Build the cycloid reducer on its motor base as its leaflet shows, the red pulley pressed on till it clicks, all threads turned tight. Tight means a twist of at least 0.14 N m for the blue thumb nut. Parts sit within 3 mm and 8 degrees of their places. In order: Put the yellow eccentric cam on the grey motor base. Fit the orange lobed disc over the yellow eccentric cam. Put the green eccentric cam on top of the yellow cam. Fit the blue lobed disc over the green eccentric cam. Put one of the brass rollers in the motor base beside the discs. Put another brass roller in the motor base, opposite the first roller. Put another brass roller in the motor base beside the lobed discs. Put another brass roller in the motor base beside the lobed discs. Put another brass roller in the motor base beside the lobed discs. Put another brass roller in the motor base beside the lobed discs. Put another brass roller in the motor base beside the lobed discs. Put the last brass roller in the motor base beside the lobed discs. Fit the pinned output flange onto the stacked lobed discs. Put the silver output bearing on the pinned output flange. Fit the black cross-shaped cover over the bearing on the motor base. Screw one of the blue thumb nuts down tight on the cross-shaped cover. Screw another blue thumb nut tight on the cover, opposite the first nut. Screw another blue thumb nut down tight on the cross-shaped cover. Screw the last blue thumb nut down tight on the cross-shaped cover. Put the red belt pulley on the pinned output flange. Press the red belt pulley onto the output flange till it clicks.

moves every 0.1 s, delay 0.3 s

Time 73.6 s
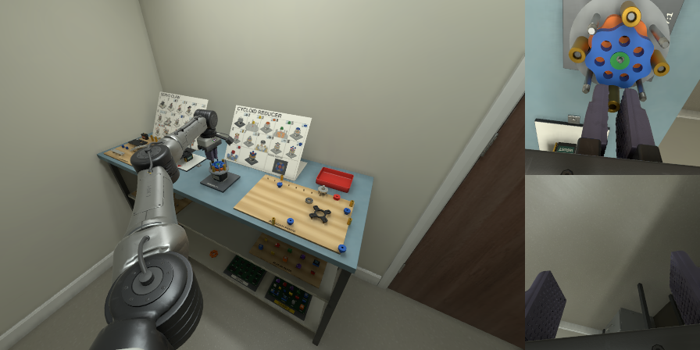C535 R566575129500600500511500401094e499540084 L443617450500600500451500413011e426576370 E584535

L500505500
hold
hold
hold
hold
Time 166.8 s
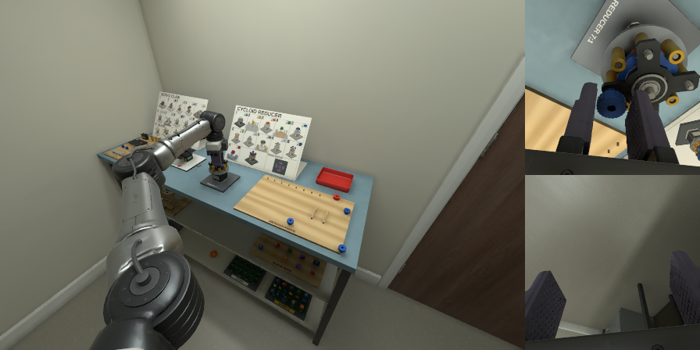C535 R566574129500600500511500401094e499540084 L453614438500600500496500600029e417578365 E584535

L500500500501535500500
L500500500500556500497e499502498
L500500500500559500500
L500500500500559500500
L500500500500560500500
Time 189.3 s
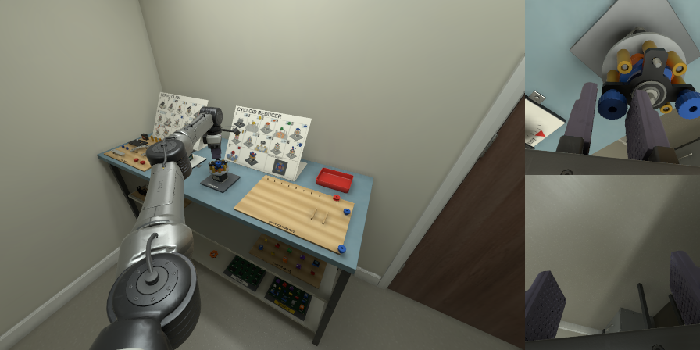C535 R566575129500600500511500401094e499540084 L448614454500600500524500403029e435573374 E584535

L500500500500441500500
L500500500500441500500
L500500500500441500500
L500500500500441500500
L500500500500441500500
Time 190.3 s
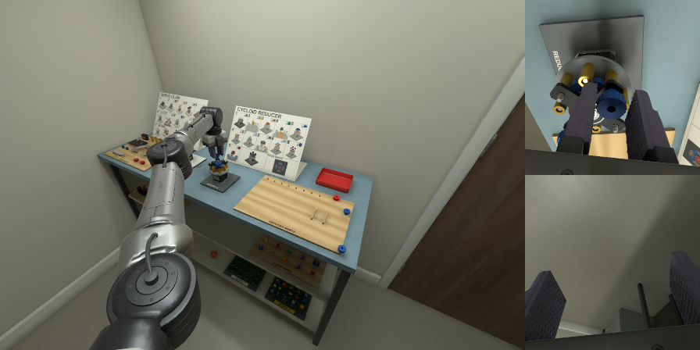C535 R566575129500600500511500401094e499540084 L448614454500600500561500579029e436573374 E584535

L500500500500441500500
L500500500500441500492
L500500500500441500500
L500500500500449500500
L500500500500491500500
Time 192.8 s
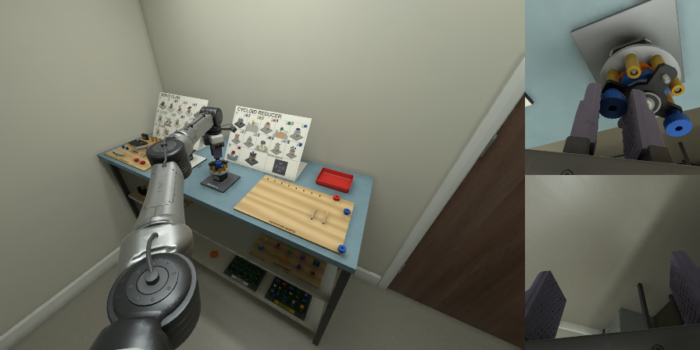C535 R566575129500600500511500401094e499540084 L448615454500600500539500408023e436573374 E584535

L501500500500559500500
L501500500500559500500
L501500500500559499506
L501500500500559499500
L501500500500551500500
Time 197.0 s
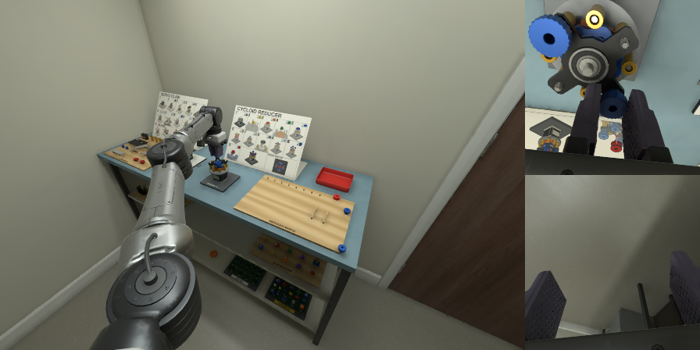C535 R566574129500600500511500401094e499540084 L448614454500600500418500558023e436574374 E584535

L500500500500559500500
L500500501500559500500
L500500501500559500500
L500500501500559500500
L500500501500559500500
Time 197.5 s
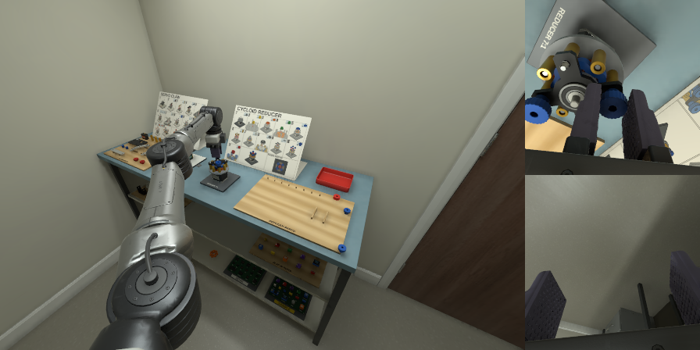C535 R566574129500600500511500401094e499540084 L448614454500600500527500596023e436573374 E584535

L500500501500559500500
L500500501500560500500
L500500501500560499500
L500500501500559499500
L501500501501559500500
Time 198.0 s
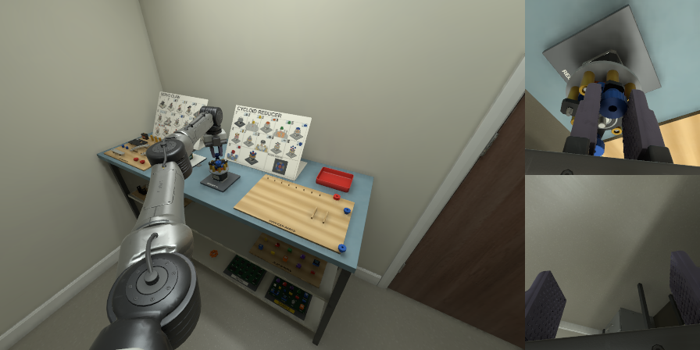C535 R566574129500600500511500401094e499540084 L448614454500600500596500529023e436573374 E584535

L501500501501559500500
L501500501500559500500
L501500501500559500500
L501500501500559500500
L501500501500559500500
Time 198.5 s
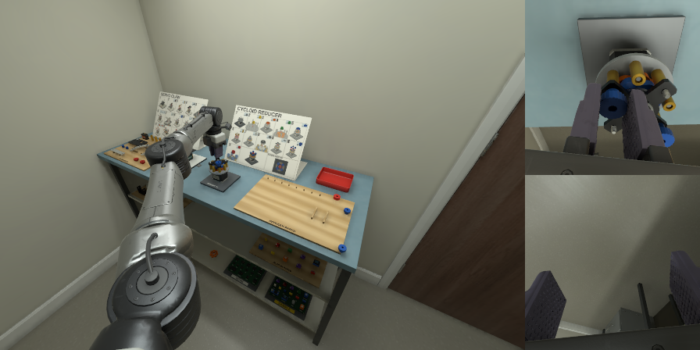C535 R566574129500600500511500401094e499540084 L448614454500600500558500419023e435573373 E584535

L501500501500559500500
L501500500500559499500
L501500500500560499500
L501500500500560500506
L501500500500559500500
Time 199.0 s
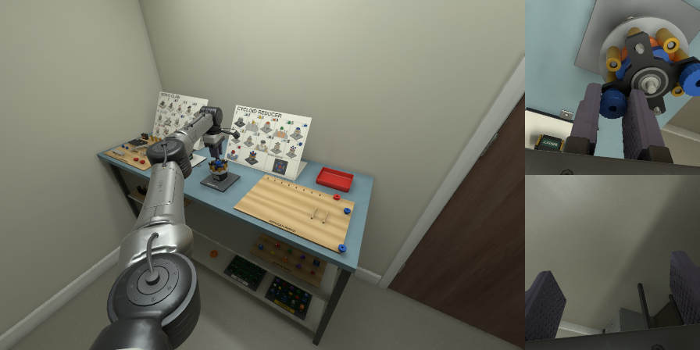C535 R566574129500600500511500401094e499540084 L448614454500600500463500407023e436573374 E584535

L501500500500551500500
L501500500500510500500
L499500500500465500500
L499500500500444500500
L500500500500440500500
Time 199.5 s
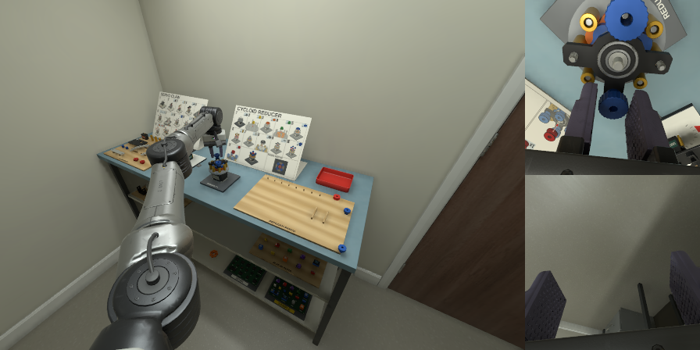C535 R566574129500600500511500401094e499540084 L448614454500600500401500489029e436573374 E584535

L500500500500441500500
L500500500500441500500
L500500500500441500500
L500500500500441500500
L500500500500441500500
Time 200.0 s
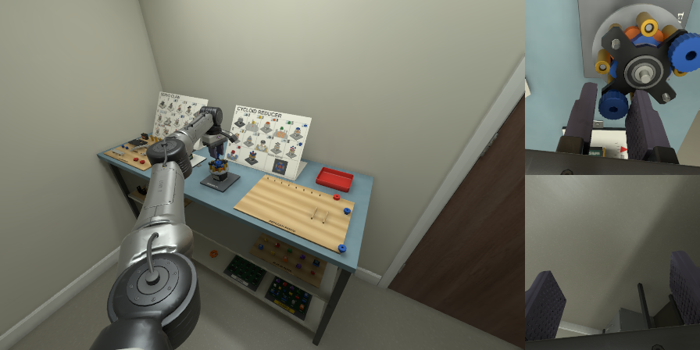C535 R566574129500600500511500401094e499540084 L448614454500600500448500415029e436573374 E584535

L500500500500441500500
L500500500500441500500
L500500500500441500500
L500500500500441500500
L500500500500441500500
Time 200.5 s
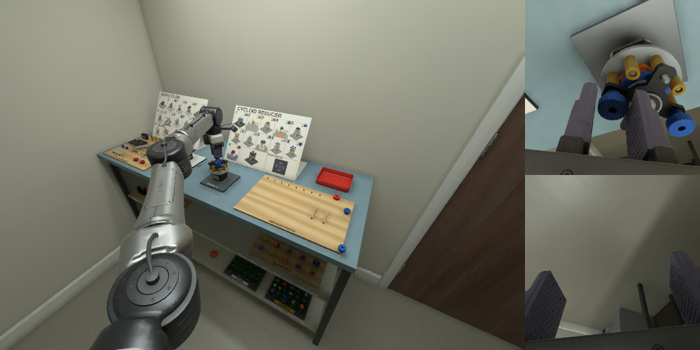C535 R566574129500600500511500401094e499540084 L448614454500600500554500416029e436573374 E584535

L500500500500441500500
L500500500500441500500
L500500500500440500500
L500500500500440500500
L500500500500441500500
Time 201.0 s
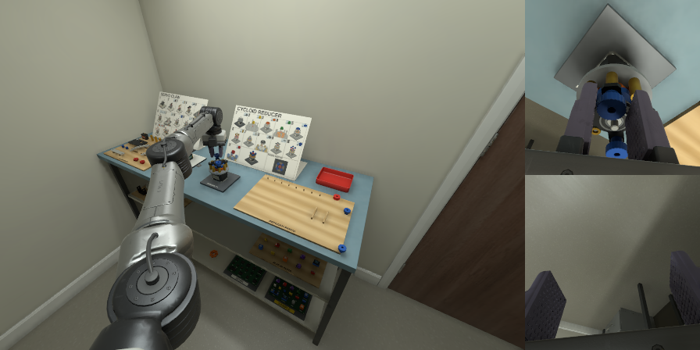C535 R566574129500600500511500401094e499540084 L448614454500600500599500512029e436573374 E584535

L500500500500442500500
L500500500500441500500
L500499500500441500500
L500499500500441500500
L500500499501441500492
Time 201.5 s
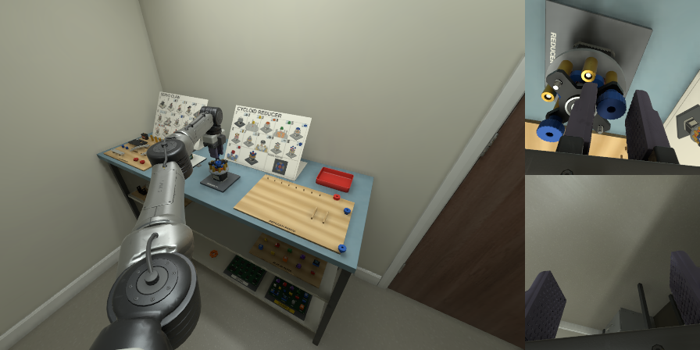C535 R566574129500600500511500401094e499540084 L448614454500600500532500595029e436573374 E584535

L500501499501441500500
L500500500500449500500
L500500501500491500500
L500500500500535500500
L500500500500555500500
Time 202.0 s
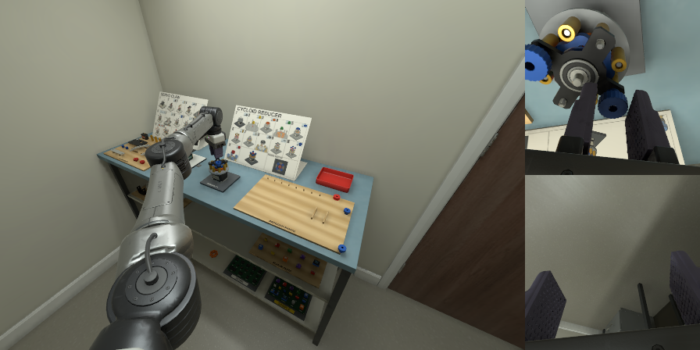C535 R566574129500600500511500401094e499540084 L448614454500600500429500570029e435574373 E584535

L500500500500559500500
L500500500500560500496
L500500500500559500500
L500500501500559500500
L500500501500559500500
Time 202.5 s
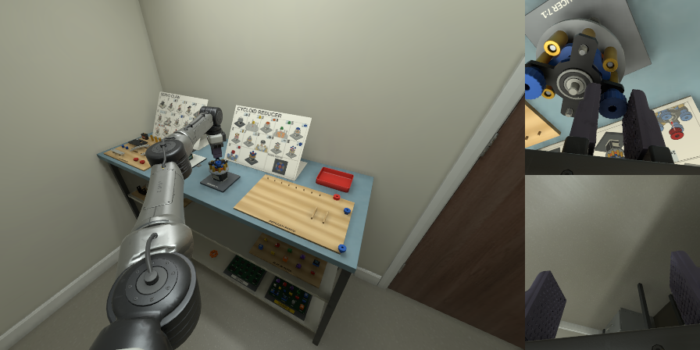C535 R566574129500600500511500401094e499540084 L448614454500600500472500596023e435573373 E584535

L500500501500559500500
L500500501500560500500
L500500501500559500500
L501500500500559500500
L501500500500560500500
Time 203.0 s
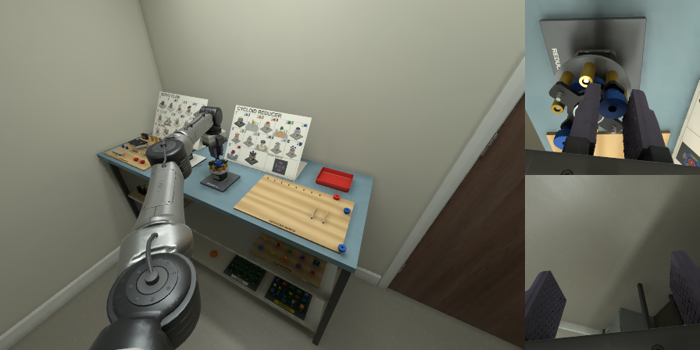C535 R566574129500600500511500401094e499540084 L448614454500600500581500559023e436573374 E584535

L500500500500560500500
L500500500500559500500
L500500500500559500500
L500500500500560500500
L500500500500559500500
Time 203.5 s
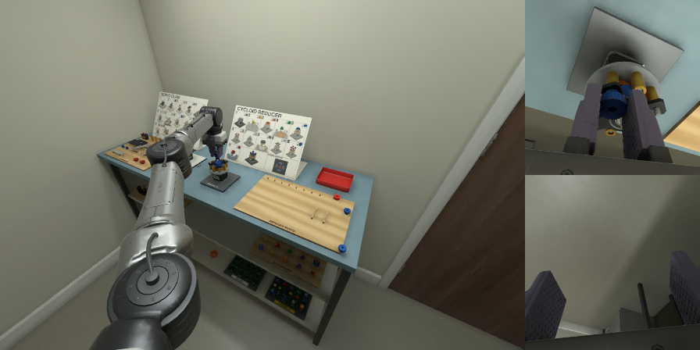C535 R566574129500600500511500401094e499540084 L448614454500600500588500452023e436573374 E584535

L500500500500559500500
L500500500500559500500
L500500500500559500500
L500500501500559500500
L500500501500559500500
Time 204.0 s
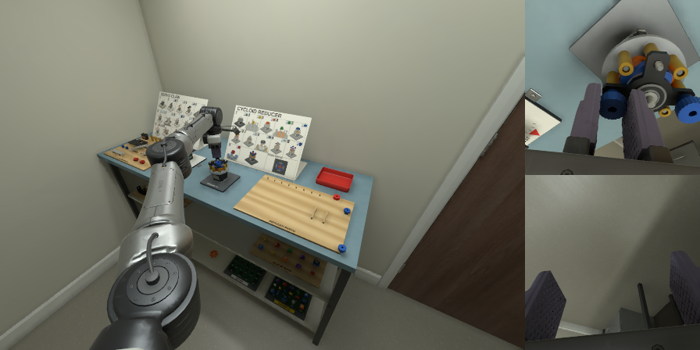C535 R566574129500600500511500401094e499540084 L448614454500600500495500400023e435573374 E584535

L500500501500559500510
L500500501500560500506
L500500501501556500500
L500500501501534500500
L500500500500512500500
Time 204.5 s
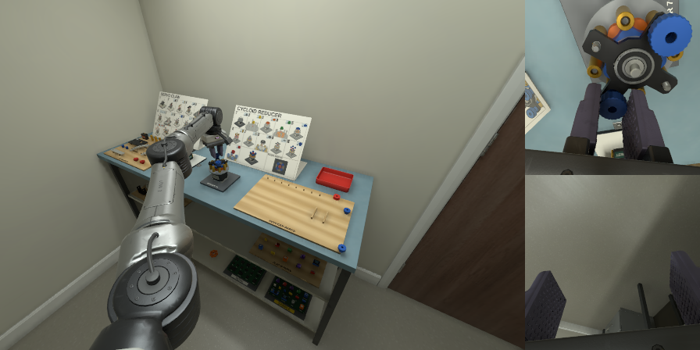C535 R566574129500600500511500401094e499540084 L448614454500600499408500461023e436573374 E584535

hold
hold
hold
hold
L500500500500475500500
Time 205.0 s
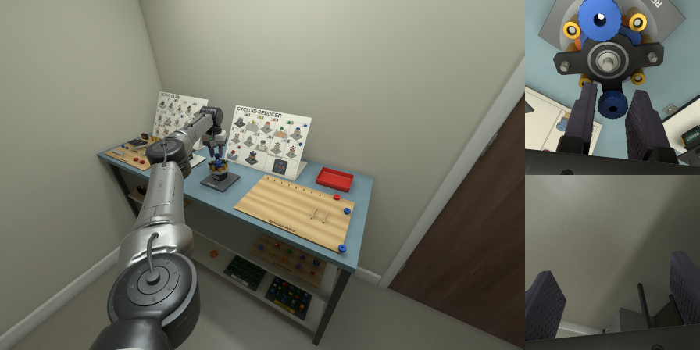C535 R566574129500600500511500401094e499540084 L448614454500600500400500502029e435573373 E584535

L500500500500450500500
L500500500500441500500
L500500500500441500500
L500500500500441500500
L500500500500441500500
L500500500500442500500
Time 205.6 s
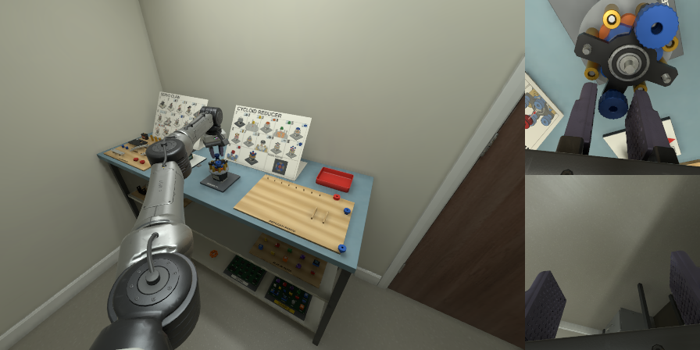C535 R566574129500600500511500401094e499540084 L448614454500600500416500445029e435573374 E584535

L500500500500442500500
L500500500500441500500
L500500500500440500500
L500500500500441500500
L500500500500441500500
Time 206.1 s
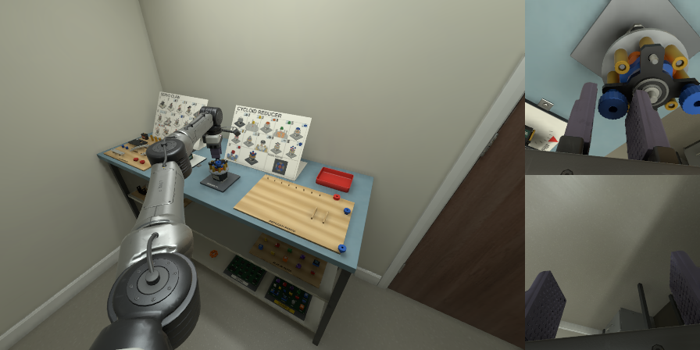C535 R566574129500600500511500401094e499540084 L448614454500600500512500401029e436573374 E584535

L500500500500441500500
L500500500500441500500
L500500500500441500500
L500500500500441500500
L500500500500441500500
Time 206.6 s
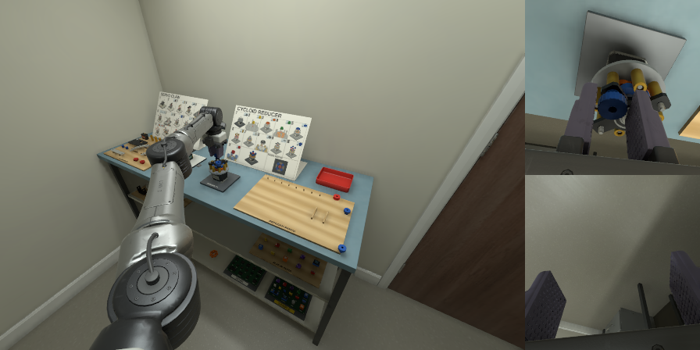C535 R566574129500600500511500401094e499540084 L448614454500600500595500468029e436573374 E584535

L500500500500441500500
L500500500500441500500
L500500500500441500492
L500500500500441500500
L501500500500449500500
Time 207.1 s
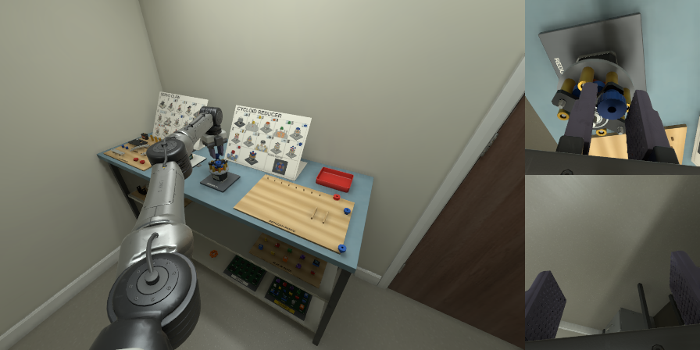C535 R566574129500600500511500401094e499540084 L448614454500600500570500572029e436573374 E584535

L501500500500490500500
L501500501501535500500
L501500501501556500500
L501500501500560500495
L501500500500560500500
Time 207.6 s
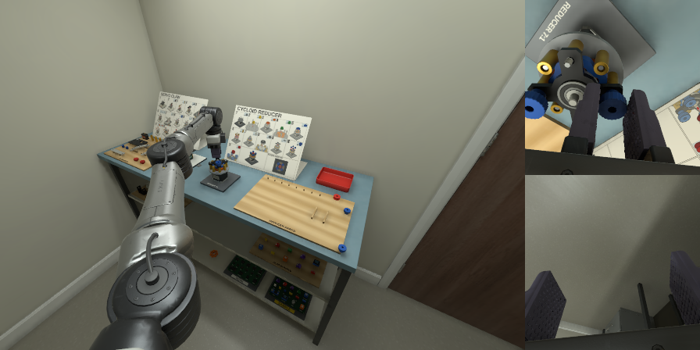C535 R566574129500600500511500401094e499540084 L448614454500600499505501600024e436573374 E584535

L501500500500560499500
L501500500500560500500
L501500500500560500490
L501500500500560500500
L501500500500555500500
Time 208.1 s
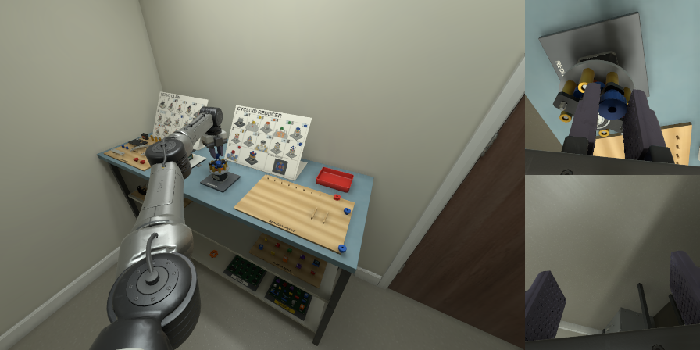C535 R566574129500600500511500401094e499540084 L448614454500600500587500550024e435573373 E584535

L500500500500535500500
hold
hold
hold
L500500500500525500500
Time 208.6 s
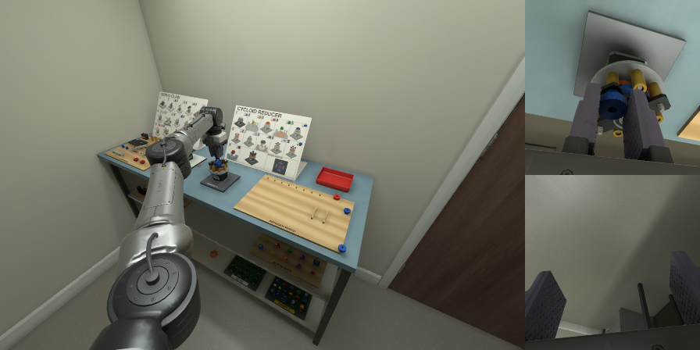C535 R566574129500600500511500401094e499540084 L448614454500600500590500456024e435573373 E584535

L500500500500550500500
L500500500500558500500
L500500500500558500500
L500500500500559500500
L500499500500559500500
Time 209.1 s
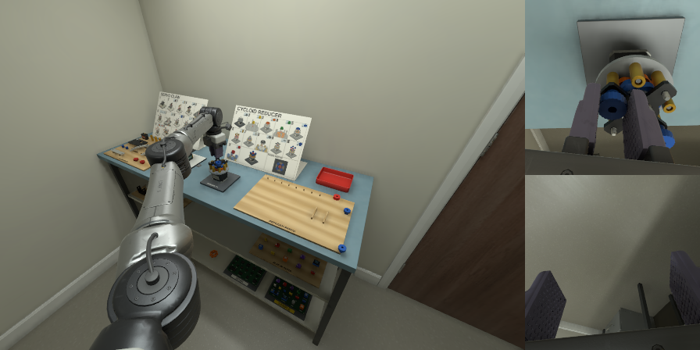C535 R566574129500600500511500401094e499540084 L448614454500600500567500426024e435573373 E584535

L500499500500560500500
L500499501500556500500
L500500501500535500500
hold
L501500500501502500500
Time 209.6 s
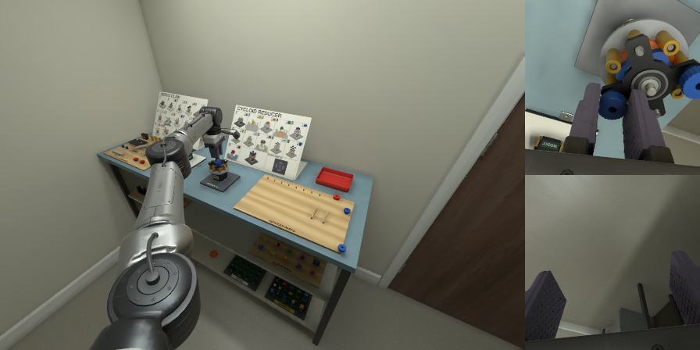C535 R566574129500600500511500401094e499540084 L448614454500600500463500407024e435573374 E584535

hold
hold
L501500500500524500500
L501500500500545500500
L500500501500534500500
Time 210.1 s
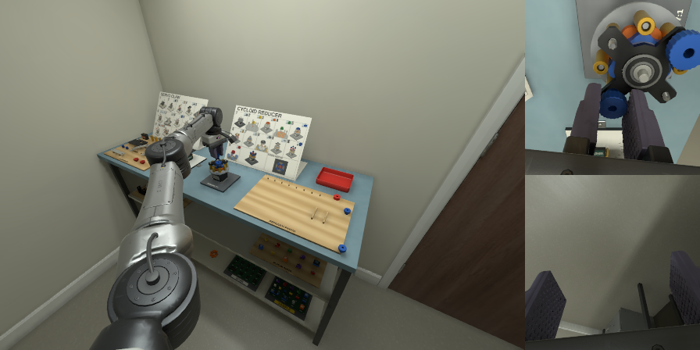C535 R566574129500600500511500401094e499540084 L448614454500600500436500423023e435573373 E584535

L500500501500513500490
hold
hold
hold
hold
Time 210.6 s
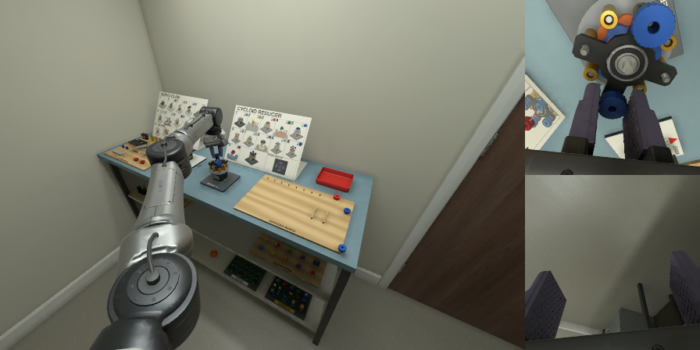C535 R566574129500600500511500401094e499540084 L448614454500600500409500458024e436573374 E584535

hold
hold
L501500500500500500510
L501500500500500500505
hold
L499500500
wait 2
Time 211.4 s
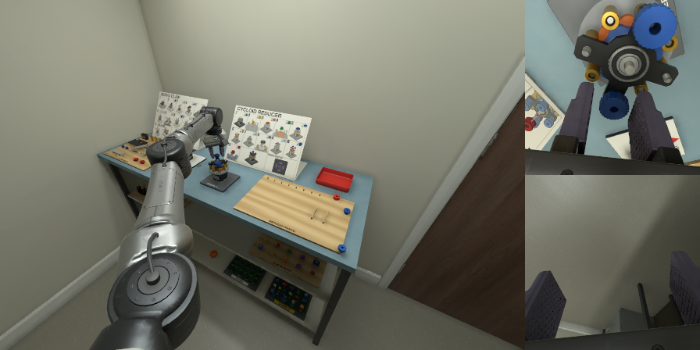C535 R566574129500600500511500401094e499540084 L448614454500600500409500458034e435573374 E584535

hold
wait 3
L501491500
L505484498
L519488491500499500500
L533495484500497500506
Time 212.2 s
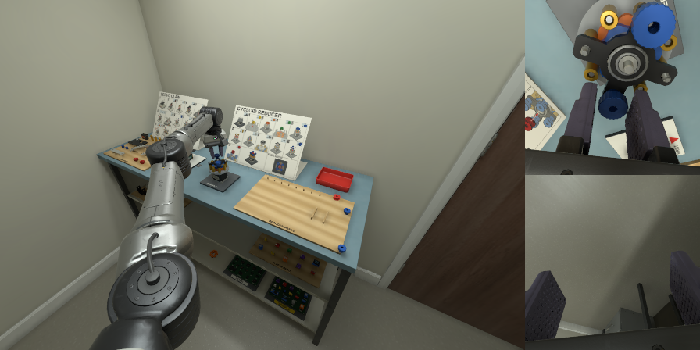C535 R566574129500600500511500401094e499540084 L448614454500600500409500458029e435573374 E584535

L546500477500496500500
L554504474500495500500
L557506473500493499500
L558506473499492499500
L558506472499492500500
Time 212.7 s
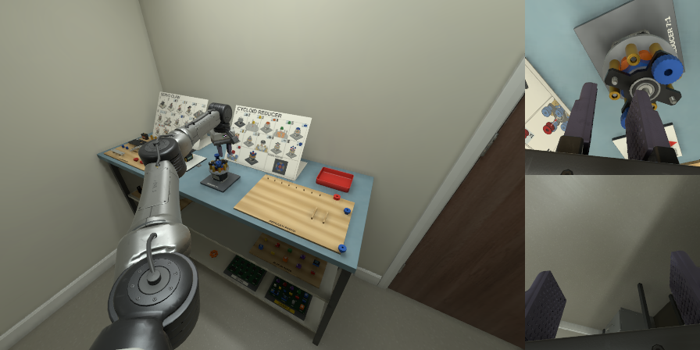C535 R566574129500600500511500401094e499540084 L461610448500600500411500454029e432571372 E584535

L558506472500492500500
L557506472500492499500
L557506473499491499500
L557506473499491500500
L557506473500491500500
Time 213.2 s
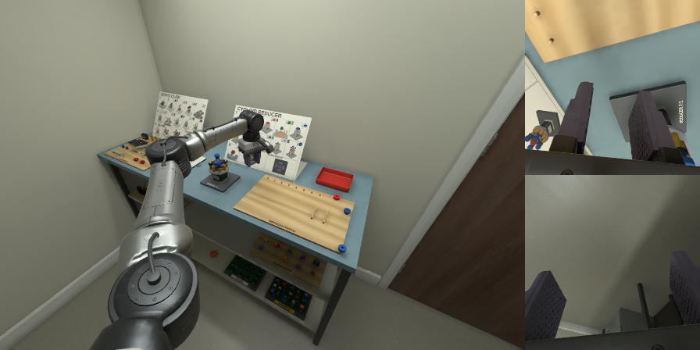C535 R566574129500600500511500401094e499540084 L493613433499600501418500442035e436572374 E584535

L557506473500491500500
L556506473500491500500
L556506473500491499500
L557506473500491499500
L556506473500492500500e545505499
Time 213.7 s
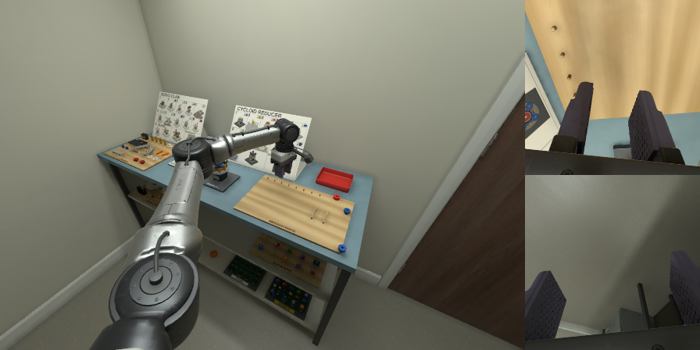C535 R566574129500600500511500401094e499540084 L524616418500600500430500429035e453574377 E584535

L556506473500492500500e547503496
L557506473500493500500e549503493
L556507473500493500500
L552511475500494499500
L545519478500495499500
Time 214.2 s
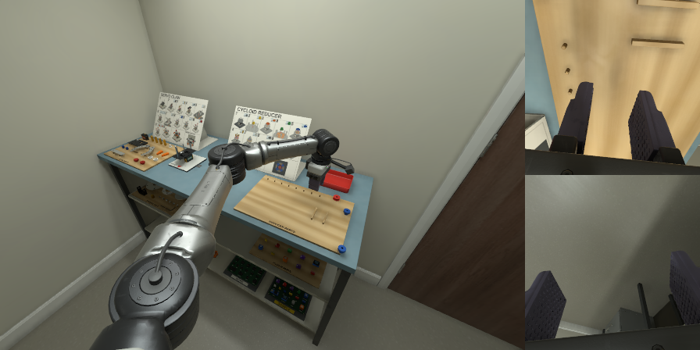C535 R566575129500600500511500401094e499540084 L555620403500600500442500418035e477578377 E584535

L529523485500497500500
L513522493500498500500
L503514499
hold
hold
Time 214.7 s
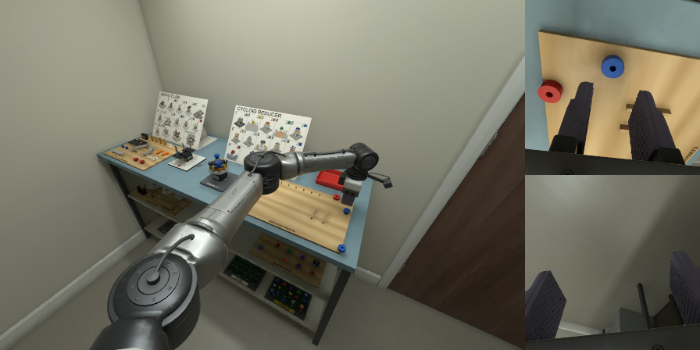C535 R566574129500600500511500401094e499540084 L580627391500600500451500413035e501582371 E584535

hold
L501508500
L501516500
L501519499
L500516500
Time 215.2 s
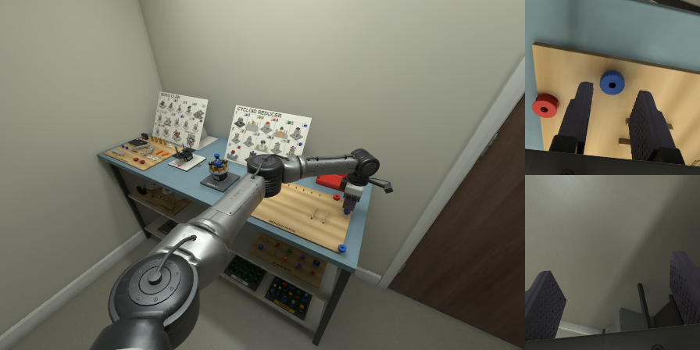C535 R566574129500600500511500401094e499540084 L581631390500600500452500412035e502583370 E584535

L500509500
hold
hold
L500500501500500500484
hold
